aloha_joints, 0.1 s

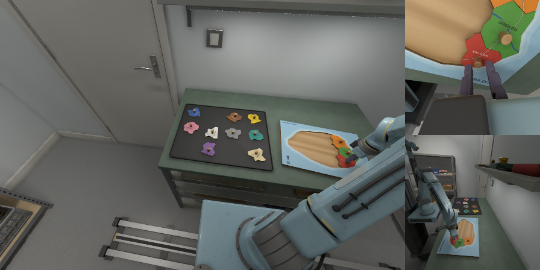R joints 53 39 6 99 -19 49 -81, 409 -399 51, 0 0 -100, 42 -91 0, 22. Torso joints 538. Base. Camera 14 194 638, 61 8 -79, 13 -99 0
[0.928, 0.686, 0.111, 1.731, -0.329, 0.850, -1.421, 0.31, 0.538, 0.000, 0.000, 0.000]

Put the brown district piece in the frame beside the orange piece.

[0.893, 0.626, 0.134, 1.760, -0.347, 0.886, -1.441, 0.31, 0.537, 0.000, 0.000, 0.000]
